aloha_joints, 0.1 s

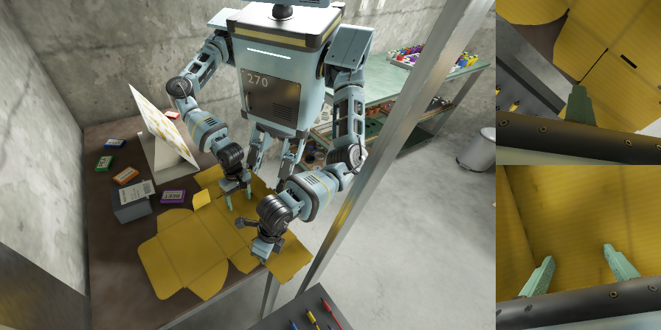R joints 85 2 -105 77 73 -58 9, 434 85 17, 7 21 -97, 94 -33 0, 77. L joints 62 26 -45 66 45 -86 -63, 584 275 40, 12 -1 -99, -99 -6 -12, 0. Torso joints 496. Base. Camera 870 389 719, -62 -38 -69, -54 84 2
[1.074, 0.455, -0.782, 1.145, 0.790, -1.508, -1.104, 0.00, 1.475, 0.041, -1.830, 1.337, 1.271, -1.020, 0.164, 0.70, 0.496, 0.000, 0.000, 0.000]

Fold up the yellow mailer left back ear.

[1.172, 0.345, -0.802, 0.875, 0.727, -1.437, -1.098, 0.00, 1.464, 0.035, -1.833, 1.316, 1.276, -1.012, 0.146, 0.71, 0.495, 0.000, 0.000, 0.000]
